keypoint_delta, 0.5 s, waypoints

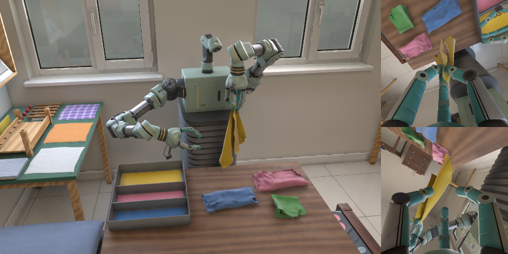R 15 759 1275, 92 36 12, -13 0 99, 50, tips 0 -33 146, 29 17 146, -28 17 147. L 187 579 1282, 1 100 0, -98 1 -19, 0, tips 0 9 148, 7 -3 149, -3 -4 147. Base. Camera 973, -1 47 88, 100 2 0

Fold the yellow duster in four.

R508501501501499494500500503t500500500i500500500m499500500 L501500499490500513507500490t500484491i479511486m515512488 B500500500
